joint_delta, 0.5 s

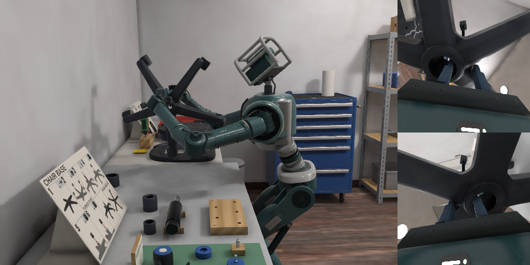R joints 66 24 -32 85 -61 63 47, 522 -12 1137, 1 100 -1, 0 -1 -100, 37. L joints 74 35 -49 85 -41 55 37, 520 25 1139, 0 -100 1, 0 1 100, 43. Torso joints 278. Base. Camera 13 1789 1326, 19 -96 -20, -98 -19 -3

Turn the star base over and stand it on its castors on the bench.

R504501499502500499504463 L499502500504500499502457 B500500500
